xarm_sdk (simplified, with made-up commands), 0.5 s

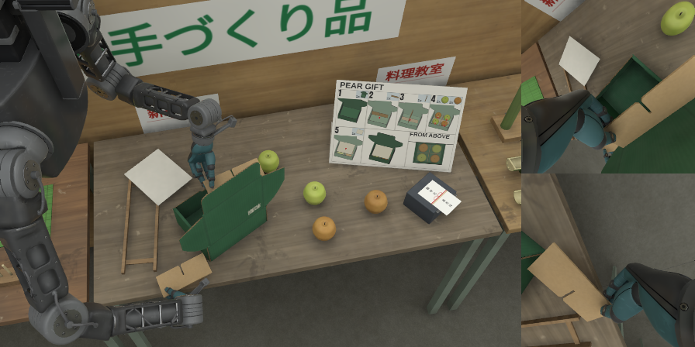R 230 -198 843, -68 64 -34, 26 -23 -94, 0, tips 15 38 124, 24 52 125, 6 53 125, -10 41 57. L 347 66 1035, 24 -78 -58, 54 -40 75, 0, tips 15 -37 124, 24 -50 125, 6 -52 124, -10 -43 55. Base. Camera 581 -816 2349, -5 57 -82, 100 4 -4
right.set_servo_cartesian([229.9, -197.7, 843.1, -110.1, -0.7, 46.9])
right.set_gripper_position(0)
right.move_thumb(15.0, 38.0, 123.9)
right.move_index(23.6, 51.6, 125.3)
right.move_middle(6.0, 53.1, 124.7)
right.move_ring(-9.6, 41.5, 57.4)
left.set_servo_cartesian([347.0, 66.0, 1034.5, 127.9, 18.9, 31.0])
left.set_gripper_position(0)
left.move_thumb(15.2, -37.0, 124.3)
left.move_index(24.0, -50.3, 124.9)
left.move_middle(5.7, -51.7, 124.3)
left.move_ring(-10.3, -43.3, 55.5)
base.move(0.0, 0.0, 0.0)

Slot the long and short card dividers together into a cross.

right.set_servo_cartesian([232.5, -199.8, 861.2, -109.9, -0.7, 46.9])
right.move_thumb(16.2, 44.5, 121.8)
right.move_index(22.7, 48.4, 124.3)
right.move_middle(5.9, 50.2, 123.2)
right.move_ring(-10.6, 42.1, 56.3)
left.set_servo_cartesian([347.0, 66.3, 1034.5, 128.0, 18.8, 31.0])
left.move_thumb(16.7, -47.8, 120.6)
left.move_index(22.0, -44.3, 122.9)
left.move_middle(5.7, -47.7, 122.3)
left.move_ring(-10.3, -43.3, 55.4)
base.move(-0.2, -0.1, 0.0)
